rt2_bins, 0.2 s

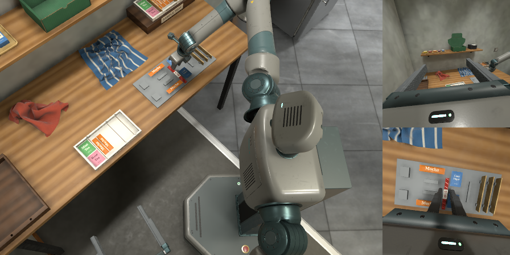R 340 -651 84, 18 -19 -97, -73 -68 0, 27. L 526 195 589, 51 -86 -7, -85 -52 11, 128. Base. Camera 409 314 1496, -9 -40 -91, -100 4 8

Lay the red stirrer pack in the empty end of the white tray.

0 130 126 112 128 128 128 202 128 128 128 128 128 128 0 128 128 128
